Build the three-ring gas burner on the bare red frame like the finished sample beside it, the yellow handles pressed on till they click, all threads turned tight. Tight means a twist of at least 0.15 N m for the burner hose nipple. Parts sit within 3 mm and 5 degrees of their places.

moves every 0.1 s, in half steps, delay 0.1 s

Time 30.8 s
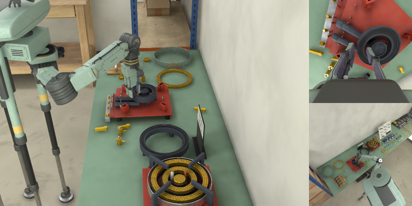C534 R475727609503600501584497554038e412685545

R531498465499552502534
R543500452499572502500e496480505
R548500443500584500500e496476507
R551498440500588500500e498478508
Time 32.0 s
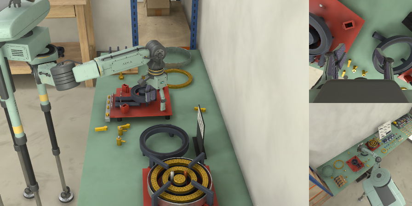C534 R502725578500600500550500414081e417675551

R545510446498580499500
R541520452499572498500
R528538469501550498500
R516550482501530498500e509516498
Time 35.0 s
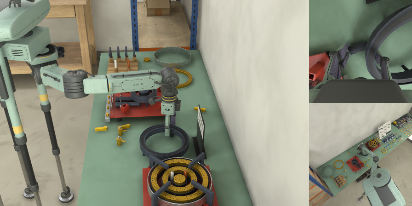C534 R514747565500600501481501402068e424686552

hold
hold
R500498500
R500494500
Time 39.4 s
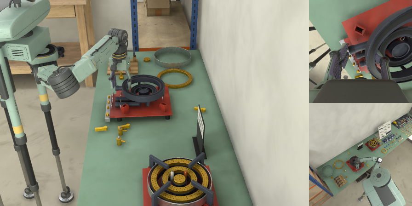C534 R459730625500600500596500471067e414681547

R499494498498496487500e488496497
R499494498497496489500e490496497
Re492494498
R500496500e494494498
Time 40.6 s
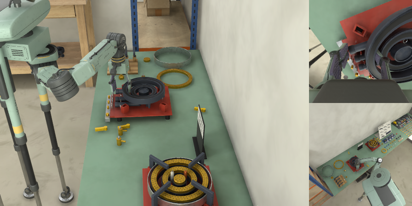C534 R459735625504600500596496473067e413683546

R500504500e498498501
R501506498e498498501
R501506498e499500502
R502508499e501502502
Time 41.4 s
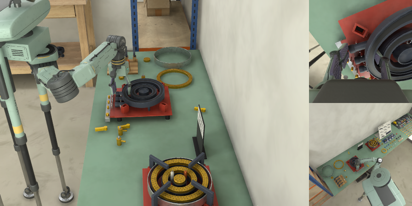C534 R459737624505600499596495473067e413685546

hold
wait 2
R501492502498498493500
R501496502499496496500
R503500503
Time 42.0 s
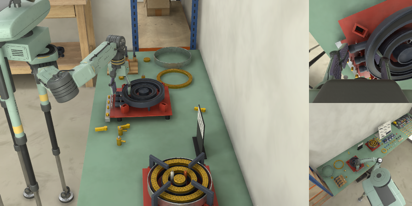C534 R459737624504600499596496473067e413684546

R503504503499496496500
hold
R500492500498500491500
hold
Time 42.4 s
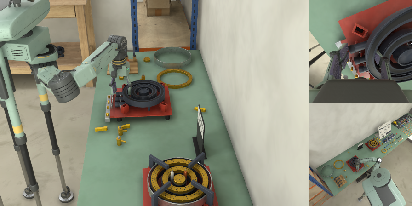C534 R459738625502600499596498474067e415685546

hold
hold
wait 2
R499490502499500489510
R499494502501500498506
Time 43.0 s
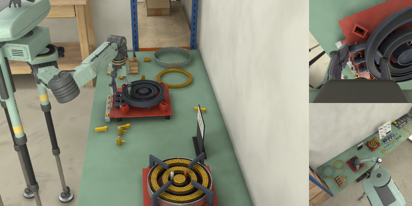C534 R459738625503600500596497474067e414685546

hold
hold
hold
hold
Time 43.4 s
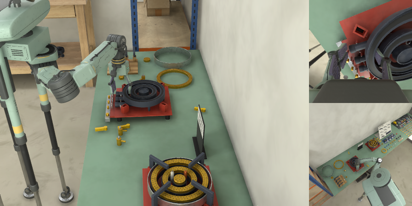C534 R459736625503600500596497474072e414685546

hold
R501490498
R501476498
R500452500
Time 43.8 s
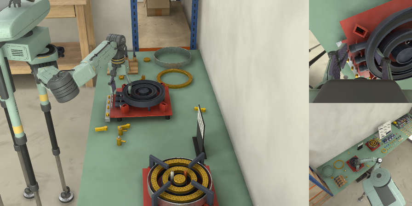C534 R459735625504600500596496474072e414685546

R498436506499500502460e501468511
R500446523499502502460e515464521
R501468546500502500460e531468530
R504488580499506502460e558466550
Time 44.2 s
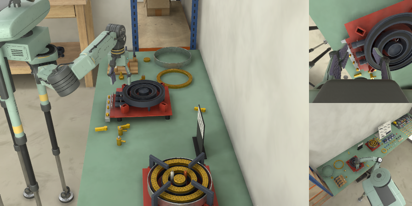C534 R459724628503600500596497473065e415679548

R506496606501508502465
R508500623501510502500e600490586
R507502633502510501500
R507502633502510501500e598508608
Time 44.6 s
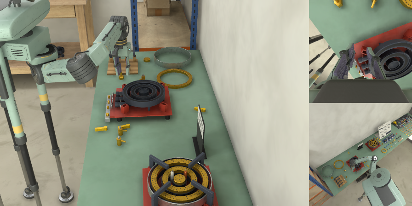C534 R460723650502600500595498467030e430674562

R507500633500510500500e589508616
R507500631501510502500e571500619
R507498631502510501500e554490620
R505498624502510501500e551514617
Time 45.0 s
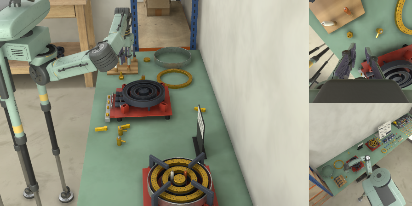C534 R461723678500600499592500461026e448674586

R505500610502508501500e542522606
R505506583502506501500e527518579
R504508549e510504543
R503512520
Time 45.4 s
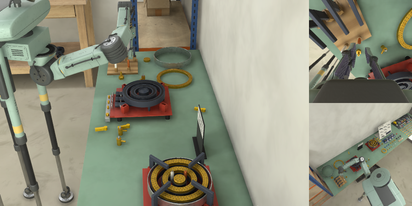C534 R462724698500600499590500456026e456676608

R503516505
R500514500
hold
hold
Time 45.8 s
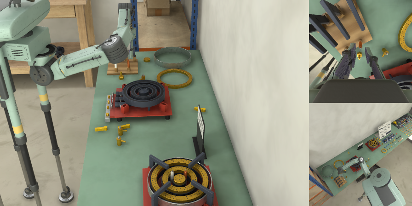C534 R462726700500600500590500456026e457677610

hold
hold
R502504501500502500500
R502508501
R502518501
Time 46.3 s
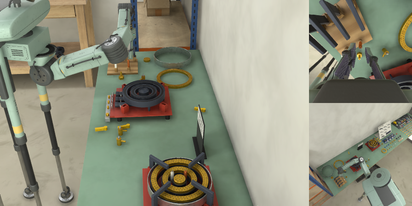C534 R462727700500600500589500455026e457677610

R502526501
R501532498
R501532498
R500522500
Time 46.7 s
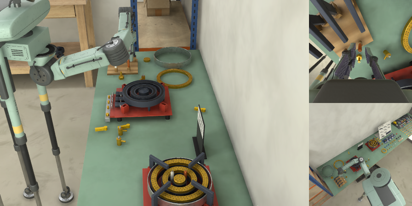C534 R462732700500600500589500455026e458680610

R499512502
hold
R500502500
R501500498500500500474e498494499
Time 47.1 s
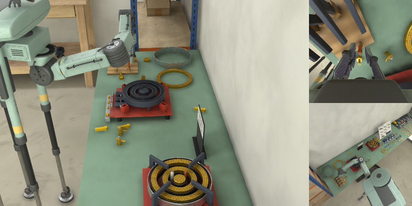C534 R462735700500600500589500455026e458682610

Re498494499
hold
hold
hold
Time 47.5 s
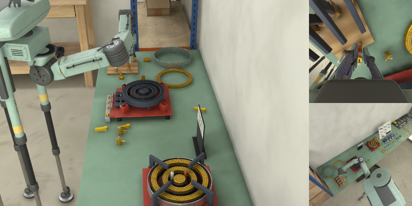C534 R462735700500600500589500455011e458681609

hold
hold
hold
hold
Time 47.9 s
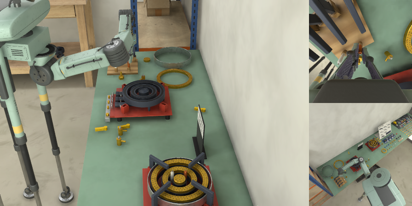C534 R462735700500600500589500455009e458681609

hold
R500492500
R500480500
R501456498
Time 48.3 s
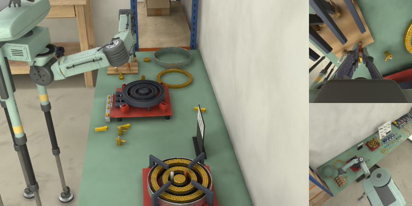C534 R462734700500600500589500455009e458681610

R502432492e488470497
R510418472e483464480
R518418445e479468458
R530438411e475482428
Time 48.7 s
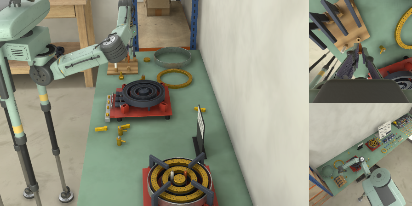C534 R464720696500600500589500455009e456675608

R536462390499500502500e472498411
R540484378e469512401
R538496376e465518404
R542500371e461522405
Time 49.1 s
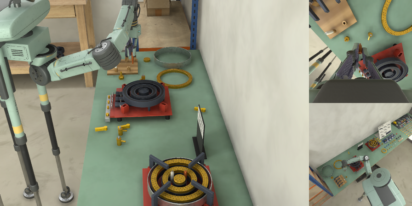C534 R471712673500600501589501455009e450674591

R542502373e459524413
R541502374e452514421
R540502376e440494426
R542500373e441496433
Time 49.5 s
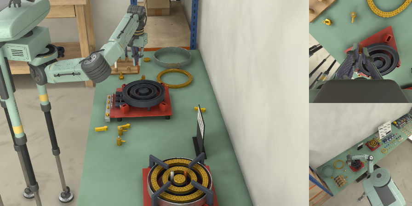C534 R480713647499600501589501455009e442679572

R540500376e452510444
R540502378e456514452
R538502386e451490461
R527504416e461482476
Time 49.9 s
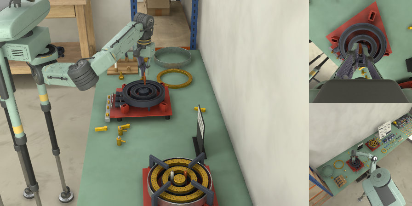C534 R488713621499600501589501455009e431680560

R519508443
R510526474
R505540491
R500540500
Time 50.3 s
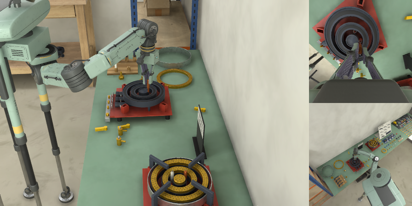C534 R492716611499600500589501455009e425679555

R500526500
R499512502
hold
R500502500
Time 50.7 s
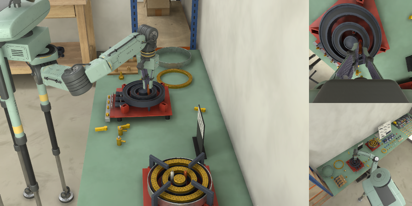C534 R492721611499600500589501455009e426682554

hold
hold
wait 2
R502502501499502498500
R502506501
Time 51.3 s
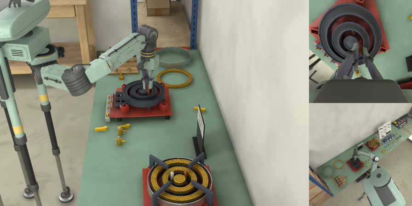C534 R492721611500600500589500455009e426683554

R500510500498500499500
R498512499e498498499
R500512500
R500512500
